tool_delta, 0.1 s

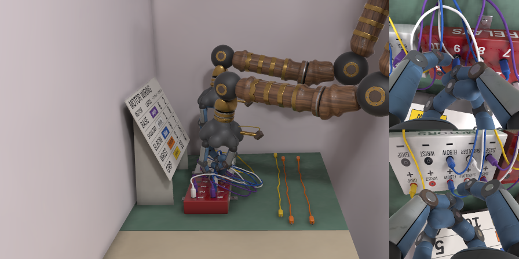R 26 481 1709, -20 97 -16, -76 -26 -60, 0, tips 0 8 165, 20 0 179, 0 -25 113, -20 0 178. L 34 526 1506, -16 97 21, 59 26 -76, 0, tips 0 -14 157, 20 0 179, 0 24 112, -20 0 179. Base. Camera 600, -2 25 97, 100 6 0

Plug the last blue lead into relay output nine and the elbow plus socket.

R500500500t500501499i500501500m500500501r500500500 L501507512499500500501t500505501i500500500m500502501r500500500 B500500500
